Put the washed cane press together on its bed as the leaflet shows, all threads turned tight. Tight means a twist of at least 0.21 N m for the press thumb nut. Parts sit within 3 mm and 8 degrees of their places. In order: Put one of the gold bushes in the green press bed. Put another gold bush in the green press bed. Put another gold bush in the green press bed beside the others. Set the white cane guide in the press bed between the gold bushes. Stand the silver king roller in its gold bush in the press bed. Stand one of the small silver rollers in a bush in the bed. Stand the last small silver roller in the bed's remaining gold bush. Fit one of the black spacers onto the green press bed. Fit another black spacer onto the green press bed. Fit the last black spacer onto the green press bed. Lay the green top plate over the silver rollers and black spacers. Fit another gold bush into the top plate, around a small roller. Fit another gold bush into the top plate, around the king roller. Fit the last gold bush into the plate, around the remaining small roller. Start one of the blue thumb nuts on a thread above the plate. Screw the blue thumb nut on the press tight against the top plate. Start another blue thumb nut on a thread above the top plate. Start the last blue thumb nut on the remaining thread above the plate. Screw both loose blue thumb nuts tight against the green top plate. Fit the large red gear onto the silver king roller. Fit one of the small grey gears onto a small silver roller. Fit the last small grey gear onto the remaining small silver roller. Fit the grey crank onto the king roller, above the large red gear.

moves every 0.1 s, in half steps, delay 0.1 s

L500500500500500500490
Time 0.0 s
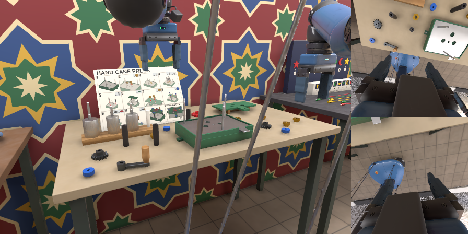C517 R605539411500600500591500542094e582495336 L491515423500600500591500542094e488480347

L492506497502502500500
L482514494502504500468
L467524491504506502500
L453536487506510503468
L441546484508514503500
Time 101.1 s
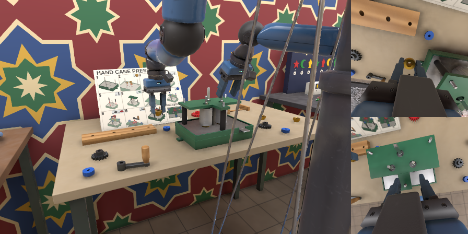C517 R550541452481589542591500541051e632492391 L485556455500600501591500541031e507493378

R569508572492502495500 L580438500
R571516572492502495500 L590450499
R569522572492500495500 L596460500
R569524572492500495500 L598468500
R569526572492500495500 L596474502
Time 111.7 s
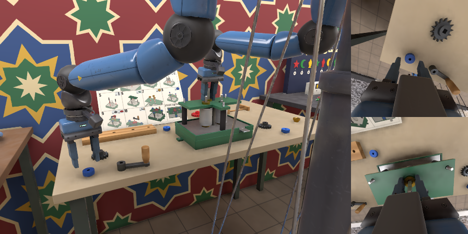C517 R534550470493599515591500541031e600494410 L438576387500600500578500562047e510495359

R500500500500500500511
hold
hold
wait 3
R500492500
R500476500
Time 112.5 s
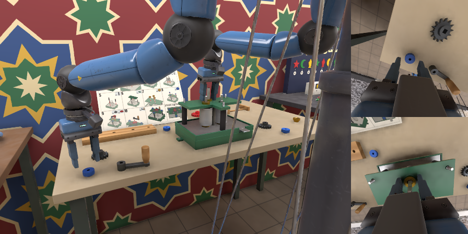C517 R534550470493599515591500541042e600494410 L438576387500600500578500562047e510495359

R502454500
R506434500498500500500
R516428503498500498503
R529432508498500498500
R543450511
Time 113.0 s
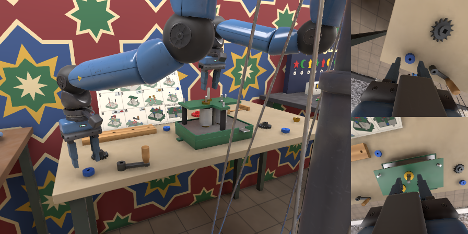C517 R536537470493599515591500541042e600494411 L438576387500600500578500562047e510495359

R557474517496500500500
R571498520496500498500
R582520525498500498500
R590532525496500498500
R592536527
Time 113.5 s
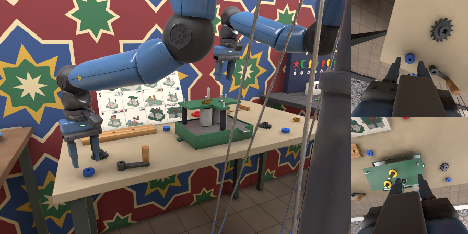C517 R553532475494599512591500541045e606495409 L438576387500600500578500562047e510495359

R592538527498500498503
R592536527498500498500
R592536527496500498500
R594538525
R594538527498500496500
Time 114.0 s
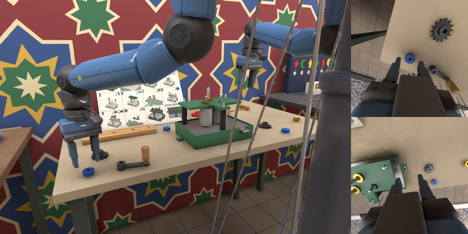C517 R578542482495600508591501541045e611495404 L438576387500600500578500562047e510495359

R594536527498500496500
R594536527498500498500
R594538527496500498500
R594538529
R594536529498502496500
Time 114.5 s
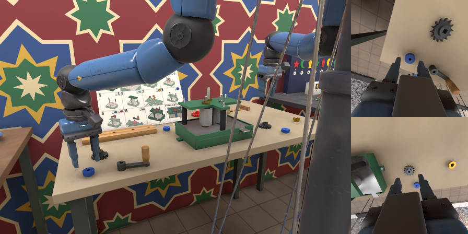C517 R604552489496600505591501541048e611495407 L438576387500600500578500562047e510495359

R594536527496502496500
R592536529
R592538529498500498500
R594540529498500496500
R584540527496500496500
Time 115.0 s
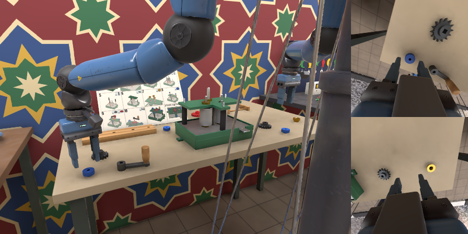C517 R630563497498600503592501540048e615494418 L438576387500600500578500562047e510495359

R571542522
R551542516
R529536508498500498500
R512524503
hold
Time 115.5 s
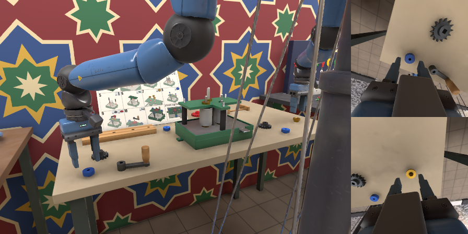C517 R647574502499600500592501540048e622490430 L438576387500600500578500562047e510495359

R500502500
hold
hold
R500516502
R500532502
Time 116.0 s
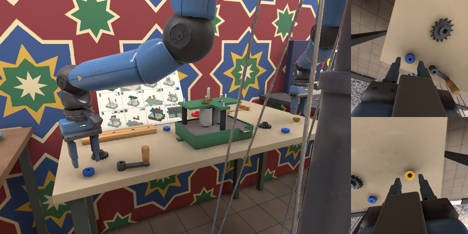C517 R647576502500600500592500540048e622489431 L438576387500600500578500562047e510495359

R500536502
R500530502
R500516500
R500504500
R500500498
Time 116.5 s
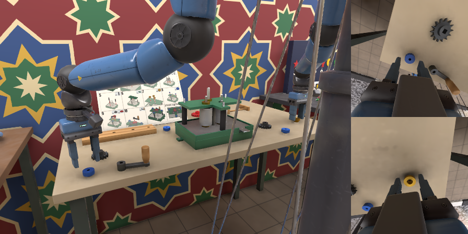C517 R647583503500600500592500540048e624488436 L438576387500600500578500562047e510495359

R500500498502500500460
R500500500502500500460
R500500500500500500460
hold
R500498500500500500466
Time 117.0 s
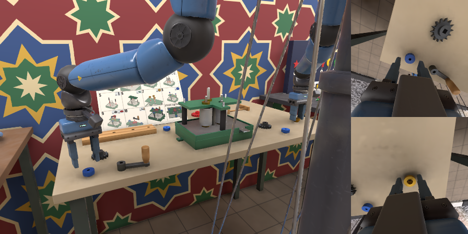C517 R647584502500600501592500540034e624488435 L438576387500600500578500562047e510495359

hold
R500496500
R494484498
R485470493
R465458485
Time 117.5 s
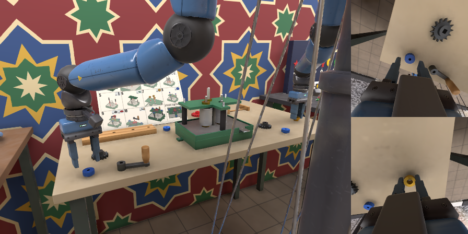C517 R646581502500600501592500540031e623488434 L438576387500600500578500562047e510495359

R444452478
R426450470
R414452465
R409454463
R408456465
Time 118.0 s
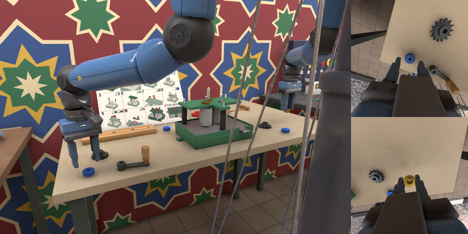C517 R628568495500600501592499540031e615493419 L438576387500600500578500562047e510495359

R408458465
R409460463
R407460463
R407460463
R407460463
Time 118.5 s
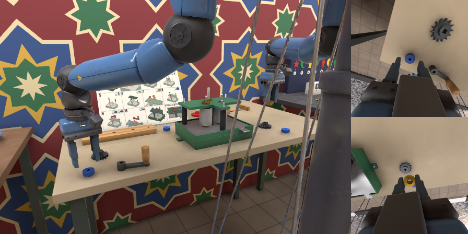C517 R603557485500600501592499540031e611495406 L438576387500600500578500562047e510495359

R407462463
R406460465
R406460465
R406462465
R406462465
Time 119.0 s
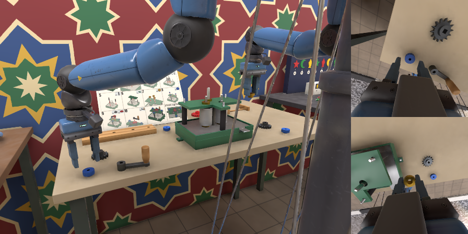C517 R578546475500600501592499540031e611495402 L438576387500600500578500562047e510495359

R405464462
R404468464498498500500
R412476467
R426484472500500502500
R447500480
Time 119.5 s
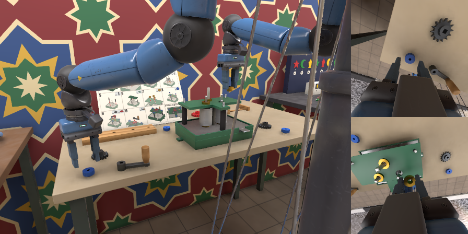C517 R553538465501600500591499541031e607495407 L438576387500600500578500562047e510495359

R467510487
R485508493
hold
hold
R498502502
R496506502
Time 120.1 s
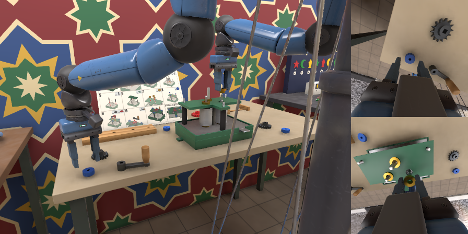C517 R547539463500600501591500541031e604495408 L438576387500600500578500562047e510495359

R498512502
R500518502
R500528500
R500534500
R500532500
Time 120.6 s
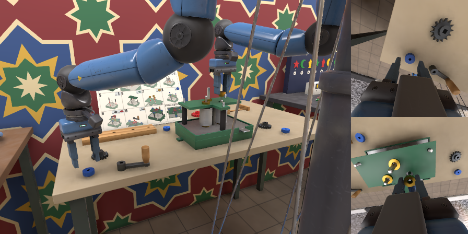C517 R547543463500600500591500541031e604495408 L438576387500600500578500562047e510495359

R500526500
R500520500
R500518500
hold
hold
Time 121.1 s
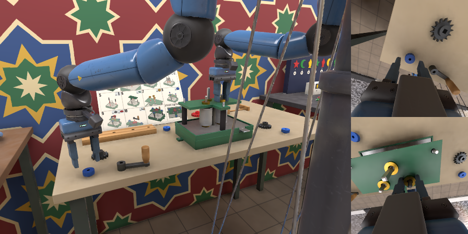C517 R547551463500600500591500541031e605495408 L438576387500600500578500562047e510495359

hold
R498502500500500500511 L502512500
L502524500
L500530502
L500532502
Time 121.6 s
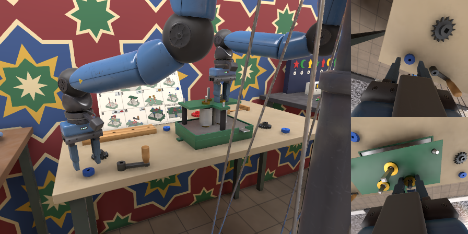C517 R547551463500600501591500541031e605495408 L438579387500600500578500562047e509495359

L500528500
L500522500
L500512500
hold
hold
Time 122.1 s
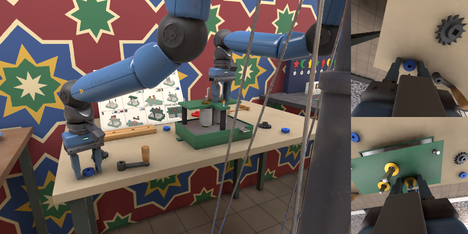C517 R547551463500600500591500541042e605495408 L438586387500600500578500562047e507495360

L502500500500500498478
hold
hold
hold
hold
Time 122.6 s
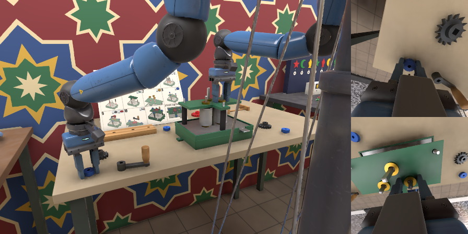C517 R547551463500600500591500541042e605495408 L438586387501600500578499562031e506495360

hold
R502498500 L500496500500500500491
R502482500 L502482502
R504464502500498500500 L509466507500498500500
R514450505500496500500 L531454516498494500500
R527448510500494500503 L552448526500494500500
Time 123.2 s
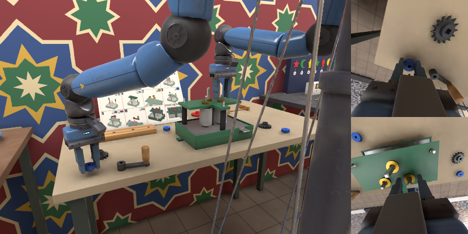C517 R547546463500600500591500542042e605495408 L440581388501600500577500563031e508495360

R549464518500494500500 L569448536500494500500
R570486524500494500504 L583450543500492500500
R586510529500494500500 L589456545500492500500
R594528531500492500500 L589462547500492498500
R596538526500490498500 L589466547502490498500
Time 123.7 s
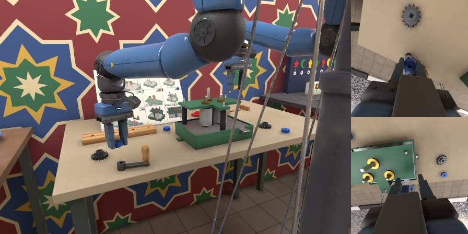C517 R565541469499600500588501547046e609495405 L461567399500600499573501569031e522495352

R599540518500492498500 L590470549502490498500
R600540508500492498500 L592470549500492498500
R600540498500490498500 L593470547500492498500
R601540486502490498500 L592470549502492498500
R600542480502492498500 L592470549500492498500
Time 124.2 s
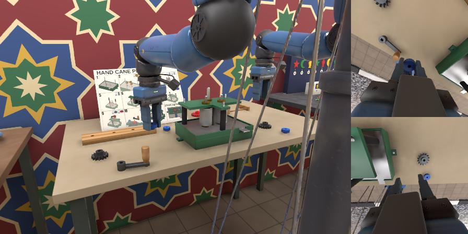C517 R592552472500600500584501555046e613495396 L485558412500600500567500574031e522493342

R592552477500492498500 L592470549500492498500
R582562476500492500500 L590470551500492498500
R564570481500492500500 L590470551500492498500
R543572489500492498500 L592470551500490498500
R522560496 L592472551500490498500
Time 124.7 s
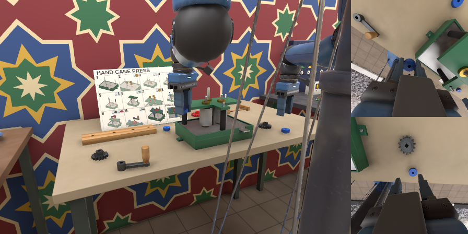C517 R614568466499600499579501561046e611494388 L510550425500600500561500579031e514494345

R510540499500496498500 L592472551500492498500
R504520500 L594474552500492500500
R500506500 L592478549500492500500
L587484545500492498500
L575492540500494498500
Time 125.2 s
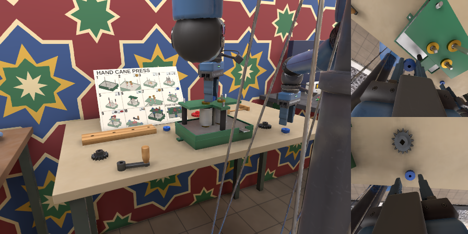C517 R616576466500600499578500563046e611494390 L535543439500600500554500584031e514495361

L552504528500496498500
L531512516500496498500
L515508509
L504502502
hold
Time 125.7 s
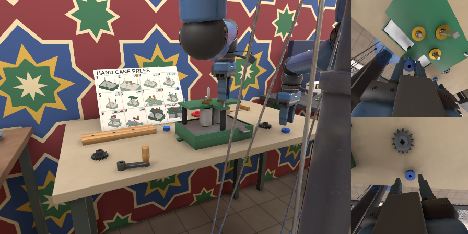C517 R616576466500600499578500563046e611494389 L546544445501600499551500586031e518494370

hold
L500500500
L500504500
L502506500
L502508500
L500508500
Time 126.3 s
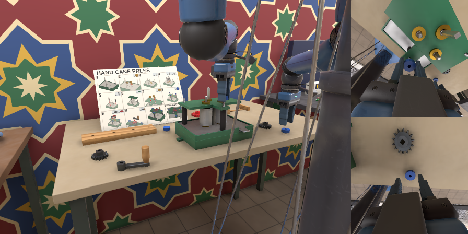C517 R616576466500600499578500563046e611494389 L546545444501600499551500586031e518494370

L500508500
L500508500
L500508500
L500508500
L500508500
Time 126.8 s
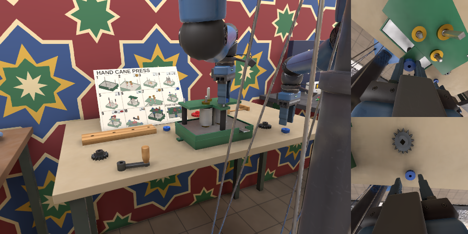C517 R616576466500600499578500563046e611494389 L546548445501600500551500586031e518494370

L500508500
L500504500502500500500
hold
hold
L500504500500544500500
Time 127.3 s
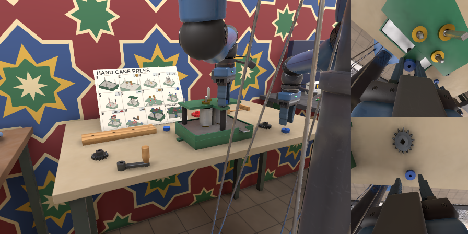C517 R616576466500600499578500563046e611494389 L546549444500600500551500586031e518494370

L500504500500586500500
L500504500500602500500
L500504500500604500500
L500504500500604500500
L500504500500602500500
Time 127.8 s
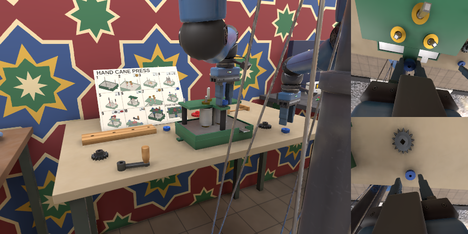C517 R616576466500600499578500563046e611494389 L546549444500600499595500532031e518494370

L500504500500604500500
L500504500500604498500
L500504500500604498500
L500504500500604500500
L500504500500604500500
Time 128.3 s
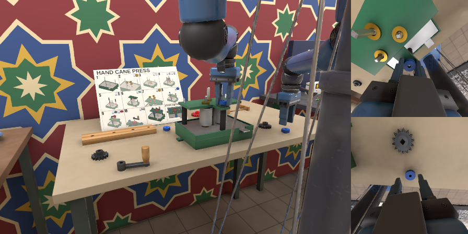C517 R616576466500600499578500563046e611494389 L546549444500600500580500440031e518494370

L500504500500604500500
L500504500500604500500
L500504500500604500500
L500504500500604500500
L500504500500604500500
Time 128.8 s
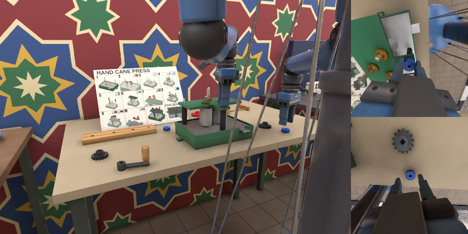C517 R616576466500600499578500563046e611494389 L545549444500600500495500400031e518494370

L500504500500604500500
L500504500500604500500
L500504500500604500500
L500504500500604500500
L500504500500604500500
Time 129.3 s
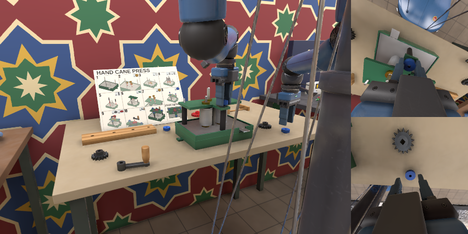C517 R616576466500600499578500563046e611494389 L546549445500600500415500448031e518494370

L500504500500596500511
L500504500500558500500
L500504500500510500500
L500504500500456500500
L500502500500416500500
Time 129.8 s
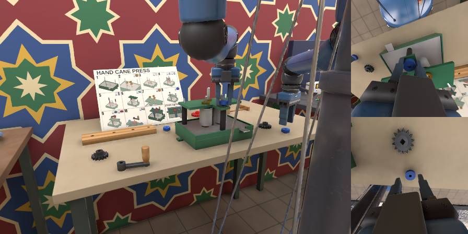C517 R616576466500600499578500563046e611494389 L546549445500600501400500507039e517494369

L500500500500398500500
L500498498500394500500
L500498498500394500500
L500500500500394500500
L500500500500394500500
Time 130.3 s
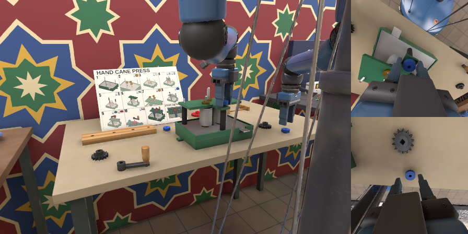C517 R616576466500600499578500563046e611494389 L546550444500600500434500425042e518494369

L500500500500394500500
L500500500500394500500
L500500500500394500500
L500500500500392500500
L500500500500392500500
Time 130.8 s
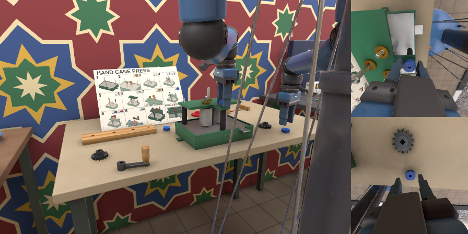C517 R616576466500600499578500563046e611494389 L546550445500600500528500404042e518494370

L500500500500394500500
L500498500500394500500
L500498500500394500500
L500500500500394500500
L500500498500394500500
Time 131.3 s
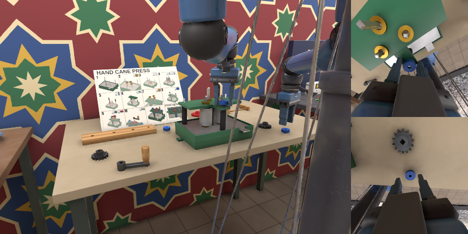C517 R616576466500600499578500563046e611494389 L546550445500600500596500474042e518494370

L500500498500394498500
L500500500500394498500
L500500500500394500500
L500500500500394500500
L500500500500394500500
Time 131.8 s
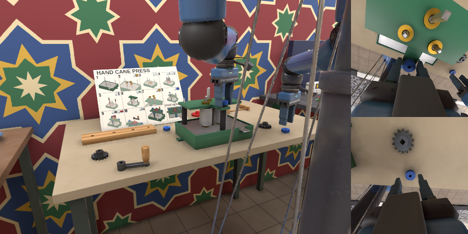C517 R616576466500600499578500563046e611494389 L546550444500600500573500568042e518494370

L500500500500392500500
L500498500500394500500
L500498500500394500500
L500500500500394500500
L500500500500394500500
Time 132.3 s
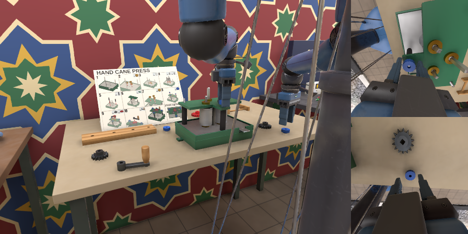C517 R616576466500600499578500563046e611494389 L546550445500600500481500598042e517494370

L500500500500400500483
L500500500500426500500
L500500500500458500500
L500500500500482500500
hold
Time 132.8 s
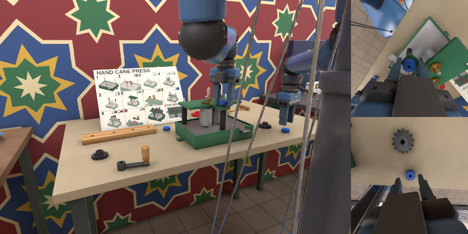C517 R616576466500600499578500563046e611494389 L546550445500600500419500558042e517494370

hold
hold
hold
L500500500500546500490
L500500500500592500500
L500500500500608500500
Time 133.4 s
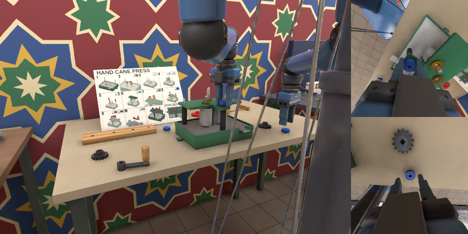C517 R616576466500600499578500563046e611494389 L546550445500600500433500574031e517494370

L500500500500608500500
L500500500500608500500
L500500500500608500500
L500500500500610500500
L500500500500610500500
